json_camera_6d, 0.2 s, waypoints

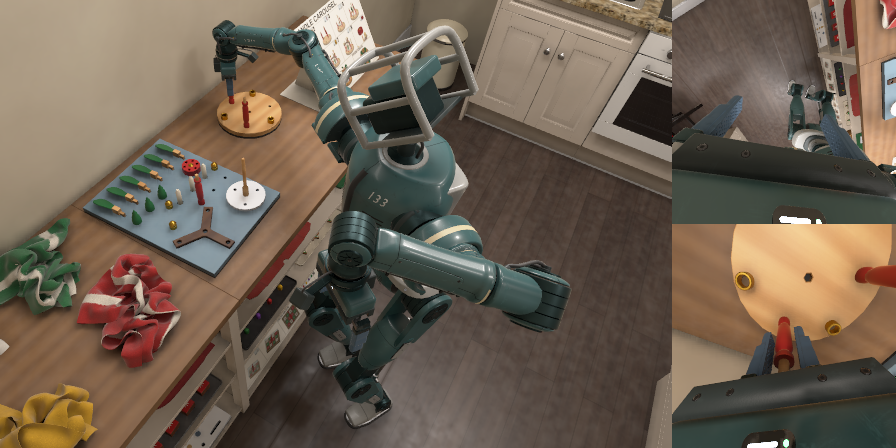R -358 -458 1799, -8 62 78, 16 78 -60, 29. L 6 150 886, -8 62 78, -43 -73 54, 110. Base. Camera 1232, 8 -62 -78
{"right": {"position": [-0.358, -0.458, 1.799], "rotation": [0.983, -0.076, 0.164, 0.161, 0.782, -0.602], "gripper": 0.029}, "left": {"position": [0.006, 0.150, 0.886], "rotation": [-0.901, 0.290, -0.322, -0.427, -0.727, 0.537], "gripper": 0.110}, "base": [0.000, 0.000, 0.000]}

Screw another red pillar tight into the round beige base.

{"right": {"position": [-0.357, -0.458, 1.800], "rotation": [0.842, -0.375, 0.387, 0.532, 0.689, -0.492], "gripper": 0.029}, "left": {"position": [0.006, 0.150, 0.886], "rotation": [-0.901, 0.290, -0.322, -0.427, -0.727, 0.538], "gripper": 0.110}, "base": [0.000, 0.000, 0.000]}
